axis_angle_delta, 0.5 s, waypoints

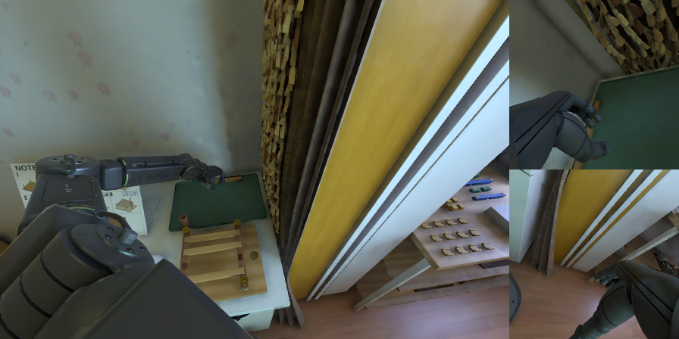R 223 -260 632, -9 -3 -100, 95 29 -10, 81, tips 13 -10 103, 18 89 104, 3 90 105, -11 90 102, -24 88 86. L 473 488 867, 2 1 -100, -100 0 -2, 28, tips 13 -19 104, 20 -59 105, 5 -59 105, -8 -34 55, -18 -33 50. Base. Head 35 45. Camera 118 48 1494, 58 41 -70, 58 -81 0

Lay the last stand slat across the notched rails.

right position: 0.0 0.0 0.0
left position: 7.6 6.3 -0.1; rotation: 0.01 -0.05 1.00 39.1; gripper: 2.8; thumb: 0.0 0.1 0.0; index: 0.0 0.0 0.0; middle: 0.0 0.1 0.0; ring: 0.0 0.0 0.0; little: 0.0 0.0 -0.1
base: 0.0 0.0 0.0
head: -0.1 0.0
